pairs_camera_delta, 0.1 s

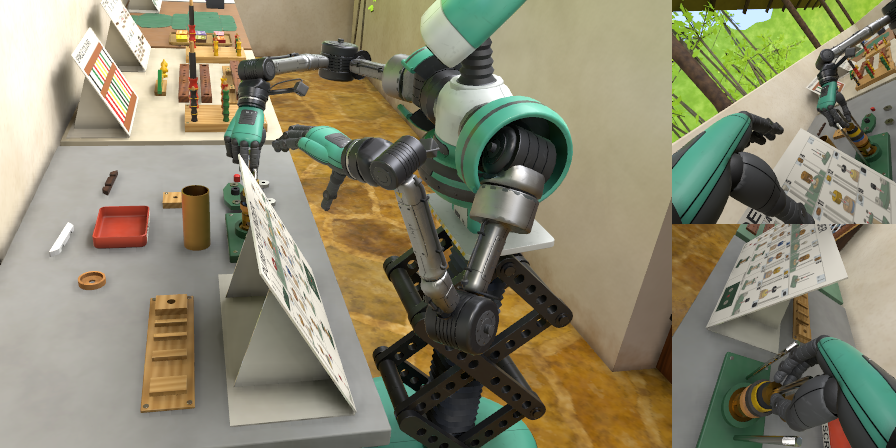R -179 -109 1386, -6 89 46, -11 45 -89, 12, tips 16 36 123, 23 63 124, 6 63 124, -10 43 56, -22 42 51. L -44 -82 1061, -46 48 75, 49 84 -23, 96, tips 15 12 123, 21 -106 124, 4 -106 125, -13 -107 122, -28 -104 102. Base. Camera 1536, 7 -89 -46

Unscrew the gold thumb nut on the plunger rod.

R: position x=+0 y=+0 z=-1 grip=+10 thumb thumb_x=-1 thumb_y=-8 thumb_z=+2 index index_x=+1 index_y=+2 index_z=+1 middle middle_x=+0 middle_y=+3 middle_z=+1 ring ring_x=+0 ring_y=-3 ring_z=+9 little little_x=+1 little_y=-3 little_z=+8 | L: position x=+0 y=+0 z=+0 | base forward=+0 left=+0 turn_left=+0.0
